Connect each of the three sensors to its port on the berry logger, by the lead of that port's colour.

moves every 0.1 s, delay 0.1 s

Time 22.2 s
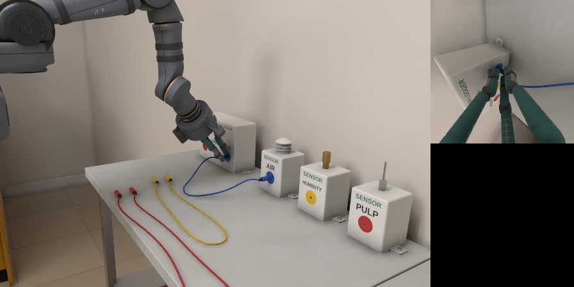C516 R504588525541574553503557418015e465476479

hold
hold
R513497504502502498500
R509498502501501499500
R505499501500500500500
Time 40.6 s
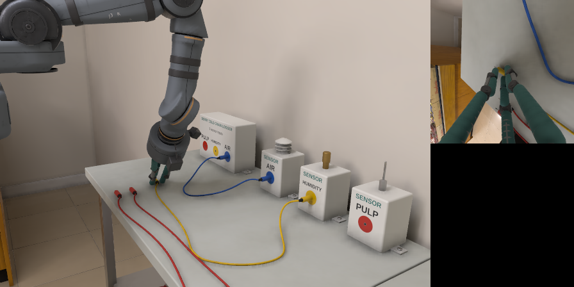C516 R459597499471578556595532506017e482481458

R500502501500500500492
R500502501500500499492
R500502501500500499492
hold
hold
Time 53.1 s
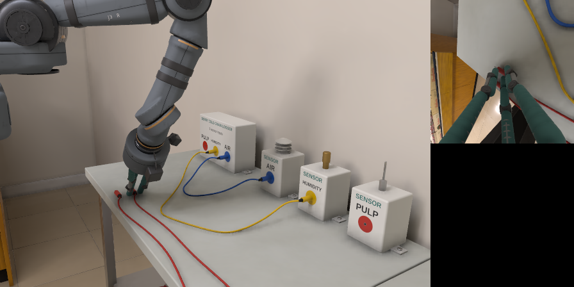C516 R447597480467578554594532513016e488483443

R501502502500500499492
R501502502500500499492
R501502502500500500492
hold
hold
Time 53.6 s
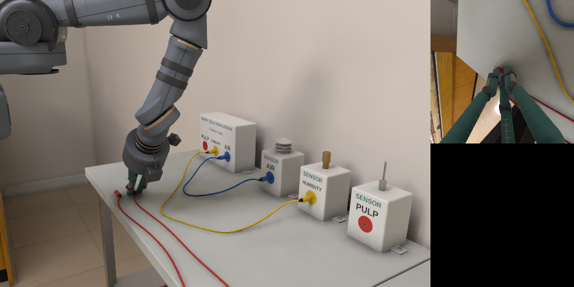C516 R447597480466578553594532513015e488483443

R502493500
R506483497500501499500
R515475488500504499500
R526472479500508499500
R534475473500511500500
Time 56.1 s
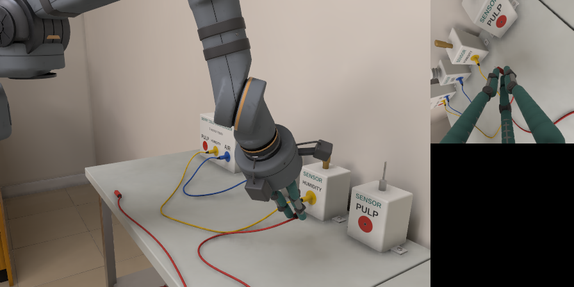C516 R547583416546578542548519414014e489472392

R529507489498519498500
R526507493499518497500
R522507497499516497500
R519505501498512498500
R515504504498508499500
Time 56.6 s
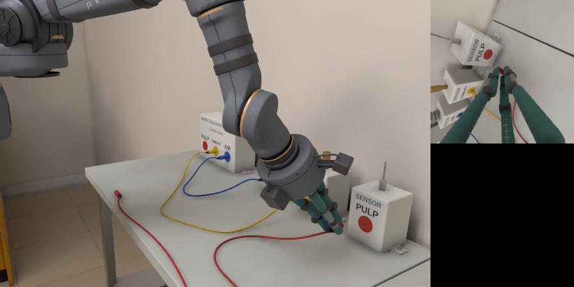C516 R561587413559577525521516403014e491478401

R509503505499505500500
R505501503500502500500
hold
hold
R500500501
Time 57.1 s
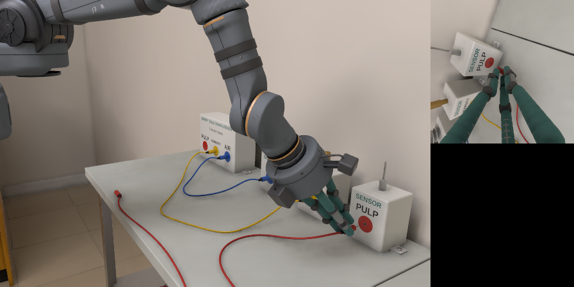C516 R563588414560577522517515403014e491480404

hold
hold
hold
R503500502
R506500504500501500500
R508500505
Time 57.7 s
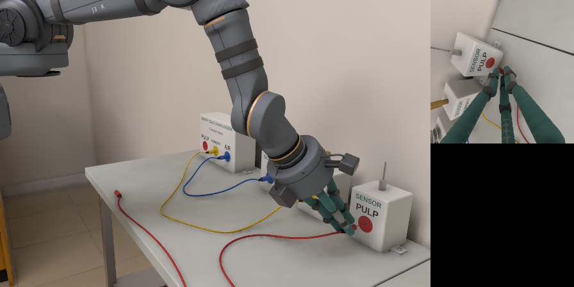C516 R565588415560577522516515403014e491480404

R508500505
R507500504
R506500503
R505500503
R504500502
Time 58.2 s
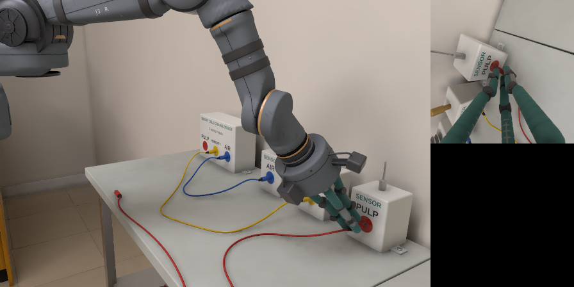C516 R568588418560577522516515402014e493481406

hold
hold
R505499504
R507499506500500499500
R510498508501500498500
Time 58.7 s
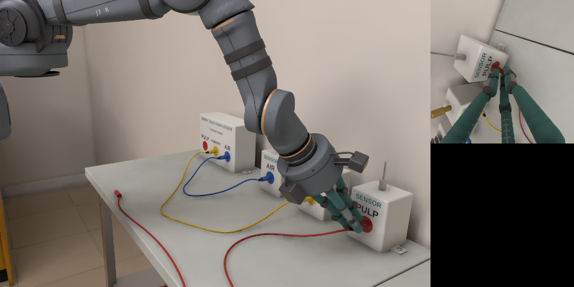C516 R570588418560577521515515402015e493482407

R511498510502499497500
R513497512
R514497513502498496500
R514497513
R513497513
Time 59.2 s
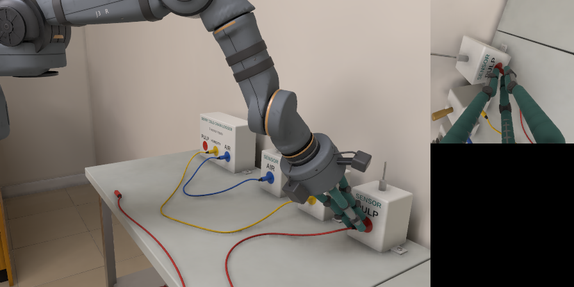C516 R571588419561576522516516402015e494483407

hold
hold
hold
R509498509501499498500
R506498506501500499500
R503499503500500499500
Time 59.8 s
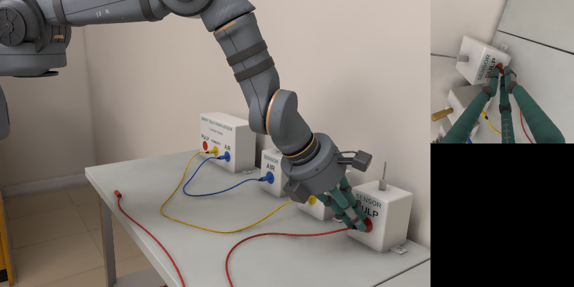C516 R571588419560577521515515402015e494483407

R500500501500500500500
R499500500
R498500499
hold
hold
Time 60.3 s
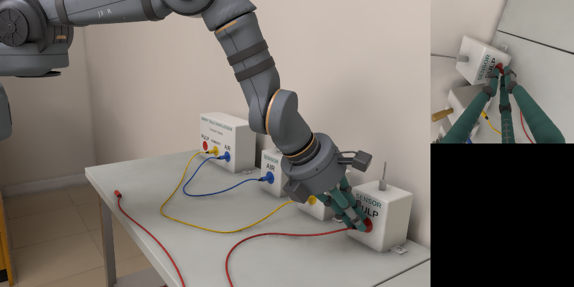C516 R571588419560577522515515402015e493482407

R498500499499500501510
R498500499499500501507
hold
hold
R497497500501499500500
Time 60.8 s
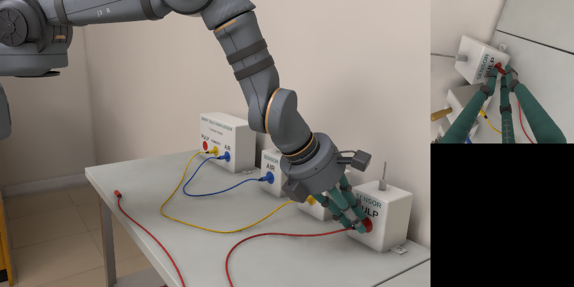C516 R570588419560577521515515402022e493482407

R491492499501498500500
R483489499500495500500
R474488502500489501500
R468489505501484502500
R465491507501483503500
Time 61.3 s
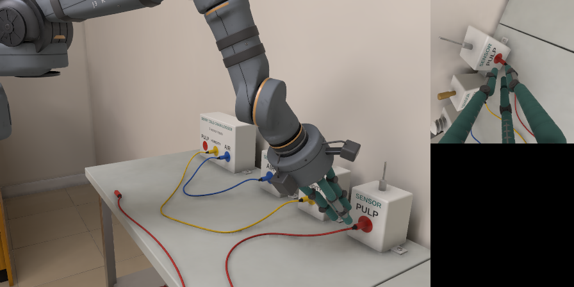C516 R558581420554578532532516407022e490473402

R463494510501482503500
R461495512501482503500
R460496513501482503500
R458498515501481503500
R456499515501481503500
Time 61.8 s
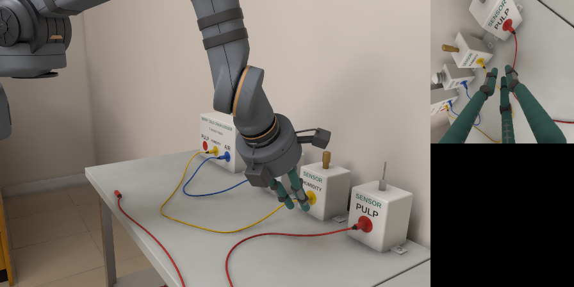C516 R536579426537580548560518422022e487466396

R455499516501482503500
R453500517502482503500
R452500518502482502500
R451501518501482502500
R451501520501482503500
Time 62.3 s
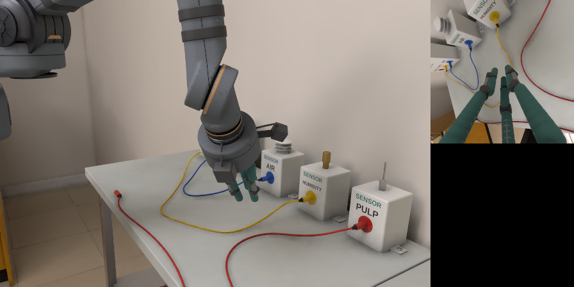C516 R513579433519580557580522443022e485462395

R451502521501483503500
R451503520501483503500
R451503520501483503500
R451504520501484503500
R452504521500484502500
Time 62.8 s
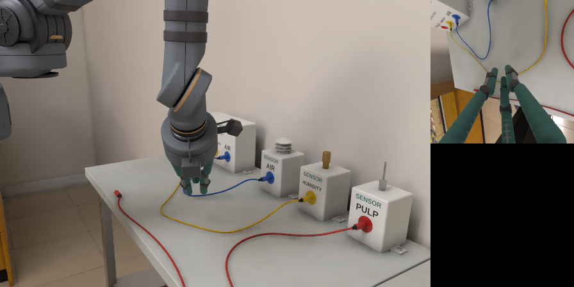C516 R483580444495579560593526473022e485462399

R453505521500484502500e507506517
R453506521501485502500e510509517
R453507521501485503500e508512521
R455508521500485503500
R457510523500486502500
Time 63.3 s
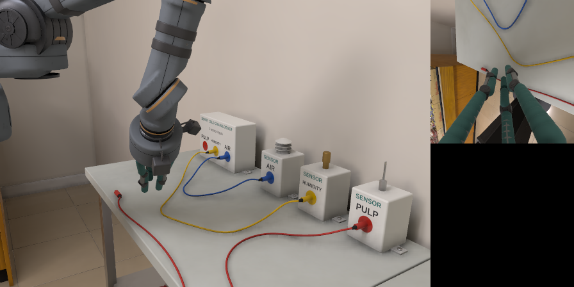C516 R457584456475579556595530501022e488467410

R464512520500488501500
R474512515501490501500
R485510509501494501500
R493506505500498501500
R497502503
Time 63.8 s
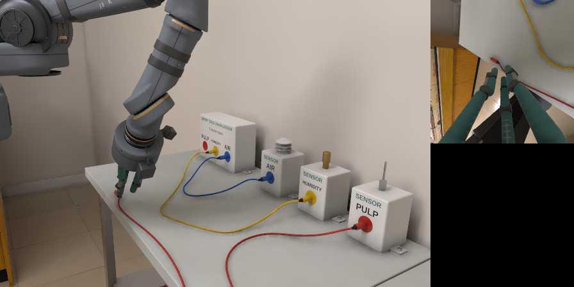C516 R447588461467578554594531513022e490475420

R499501501
hold
hold
hold
hold
R497501506500500500497
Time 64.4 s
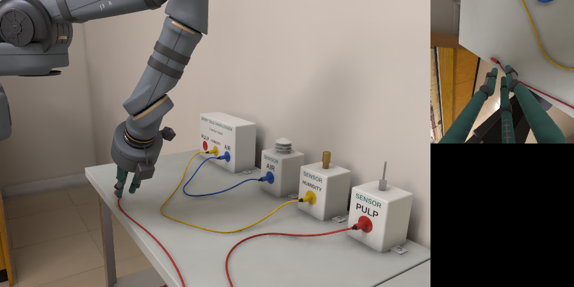C516 R446589462467578553594532513022e490476420

R493503513
R490507519
R488509522
R489512521
R490513517
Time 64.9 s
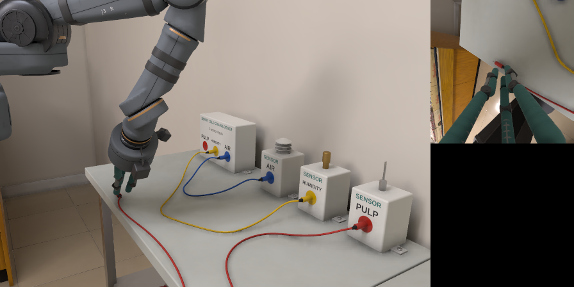C516 R441593471466578553594532513019e488481432

R494513511
R497511505
R499506502
R500503501
hold
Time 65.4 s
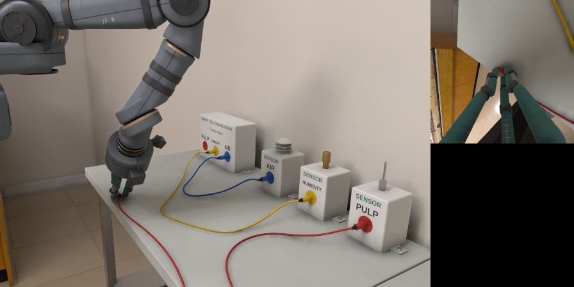C516 R439597474467577554594532513019e488486435

hold
hold
R500503501500500499491
R500503501500500499491
R500503501500500500491
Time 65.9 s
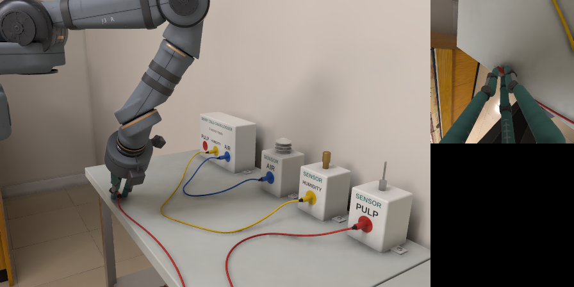C516 R439597474467578554594531513016e488486435

R501503502500500500492
R501503502500500500492
R501503502500500500492
hold
hold
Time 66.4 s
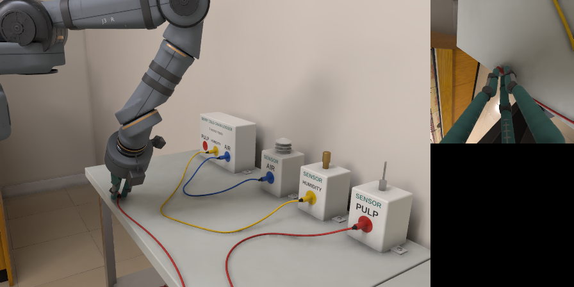C516 R439597474466578553594532513015e488486435

R501493504
R503483508500502500500
R507474518500507502500
R511471527502513504500
R514476535503516506500
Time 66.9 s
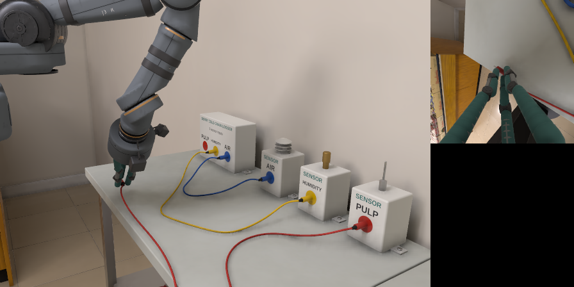C516 R442586483472576558594535500015e484475442

R517482539503517506500
R518488541502517506500
R518492540502518506500
R518495539503518505500
R518497537503518505500
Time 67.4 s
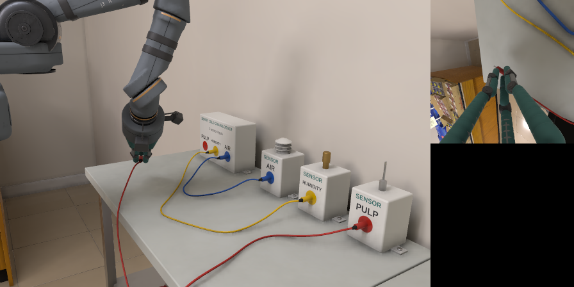C516 R450581503482572567586545474015e476470458

R518498536502518506500
R517500535502518506500
R516501534502517505500
R516502532501517505500
R516503530501518505500
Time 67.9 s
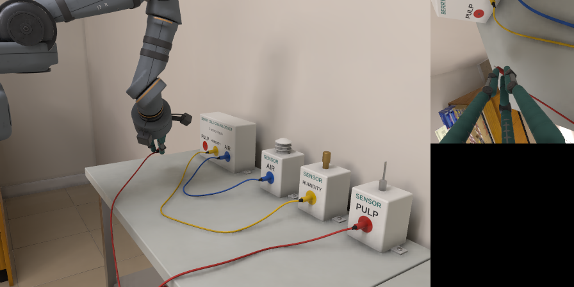C516 R460581525499569572565555448015e468472473

R515504529502518505500
R515505527502518505500
R515505525501517505500
R513505524501517505500
R513506522501518505500
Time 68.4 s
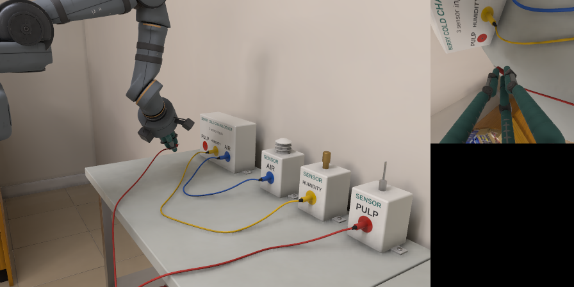C516 R467584539516568572538563432015e458475486

R513507520501518505500
R513507519501517506500
R513506516501516506500
R513506513501516505500
R512505511501512503500
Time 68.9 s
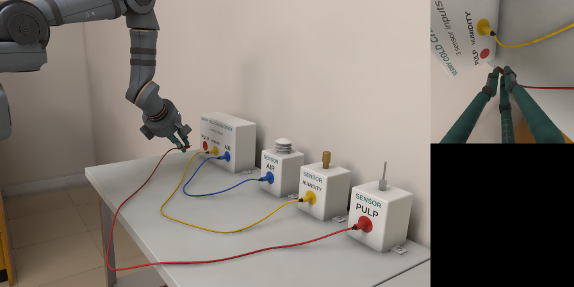C516 R474588548530569566511566426015e449478495

R511503509501508502500
R508502506500504501500
R505501503
R503500501
hold
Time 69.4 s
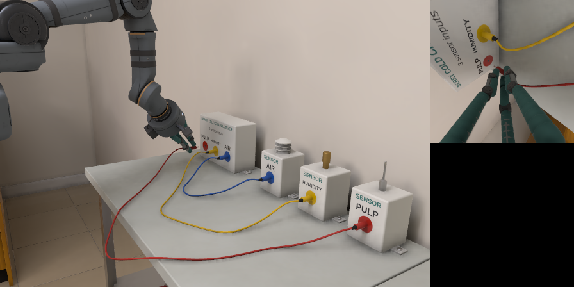C516 R478589551533569564504567426015e448480496

hold
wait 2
R503499500500501500500
R507498500
R509498501500501500500
R509499501500501500500
